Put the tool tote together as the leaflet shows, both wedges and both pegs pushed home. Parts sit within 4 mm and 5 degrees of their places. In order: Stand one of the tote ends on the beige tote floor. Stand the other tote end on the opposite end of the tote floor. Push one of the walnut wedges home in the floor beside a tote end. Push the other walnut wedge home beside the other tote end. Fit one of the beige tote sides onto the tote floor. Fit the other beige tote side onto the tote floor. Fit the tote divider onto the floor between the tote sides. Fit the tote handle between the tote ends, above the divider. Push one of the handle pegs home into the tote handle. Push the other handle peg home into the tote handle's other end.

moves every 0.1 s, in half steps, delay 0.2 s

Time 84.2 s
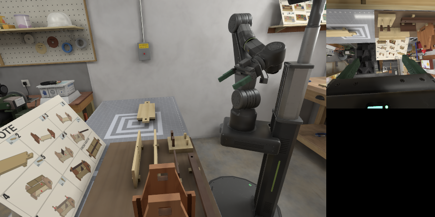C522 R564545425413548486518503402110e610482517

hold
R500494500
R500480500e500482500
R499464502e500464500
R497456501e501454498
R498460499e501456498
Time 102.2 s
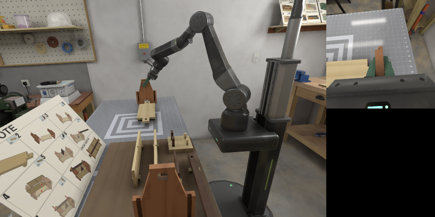C522 R459576550436577496494500600015e551480495

R504504493
R508508488
R509506487
R506500487
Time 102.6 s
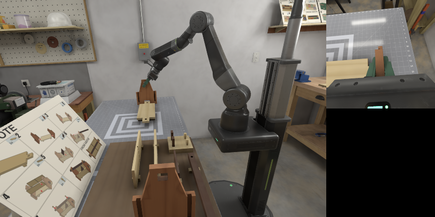C522 R459577550436577496494500600015e551480495

R504498486
R503498485
hold
hold
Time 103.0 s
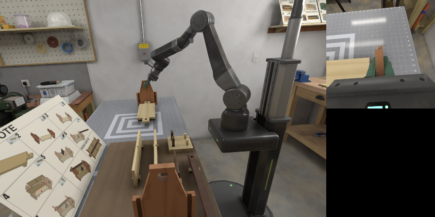C522 R460577547436577497494500600015e552479494

hold
R502498482
R503498466
R505498456
R506498454
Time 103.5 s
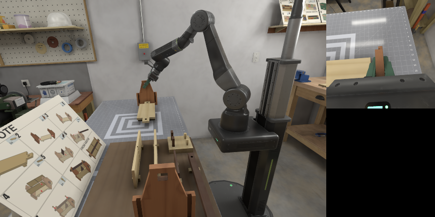C522 R460577545436577497494500600015e553478491

R504498464
R502498478498500499500
R502498489
hold
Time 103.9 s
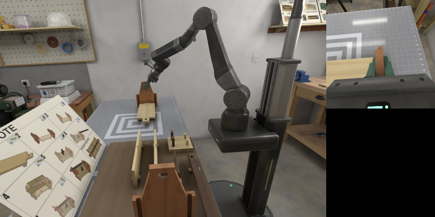C522 R460577537436577497494500600015e554476488

hold
R502498497500500500528
hold
hold
hold
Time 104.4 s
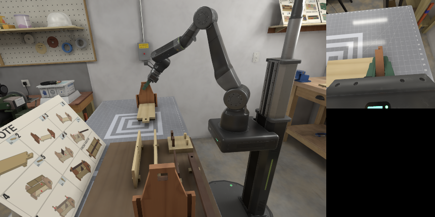C522 R460577536436577497494500600015e554476488

hold
hold
hold
hold
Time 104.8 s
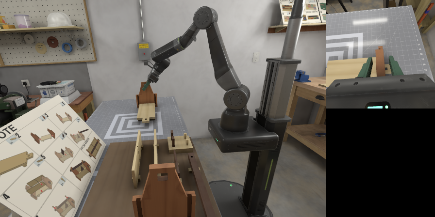C522 R460577536436577497494500600043e554476487

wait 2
R513480499
R523458498
R538428501
R547412497
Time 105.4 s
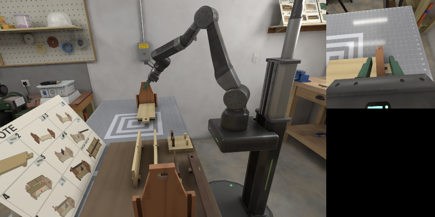C522 R462573536436577496494500600043e558475486

R549414479499492497500
R541432455500482496500
R527462429502472494500
R515488410500464493500
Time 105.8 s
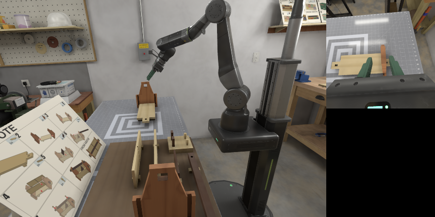C522 R472556532437578493489500599043e570470479

R511502402501462491500
R511504402503462492500
R514502402503460492500
R515502403503460492500
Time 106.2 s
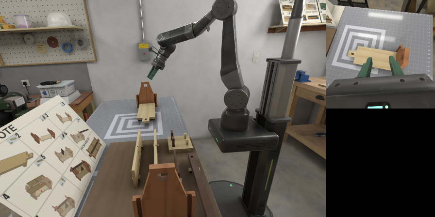C522 R474555515445581480466500594043e573468475

R514502404503462492500
R513500403504462493500
R514500404504462493500
R513502406506460494500
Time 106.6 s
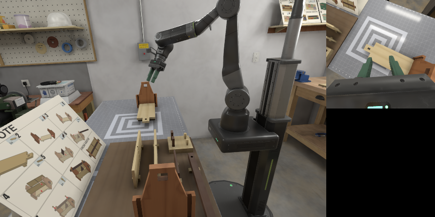C522 R477556492458585467438500578043e576467469

R515502407506460494500
R515502407506462494500
R515500407506462494500
R515500407506462494500
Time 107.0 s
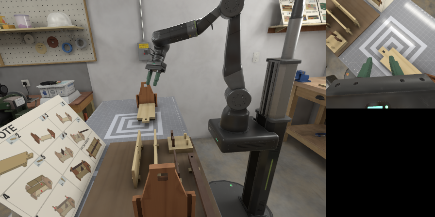C522 R480556472473588461418500557043e577467466

R514500409507462497500
R513502411507462497500
R513502411507462497500
R513500411508462498500
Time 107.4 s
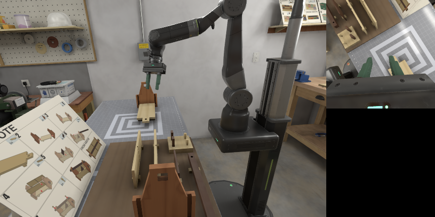C522 R483556452487591461405500532043e576467462

R513500411507462500500
R514502412507462500500
R513502411507462500500
R513500411507462500497
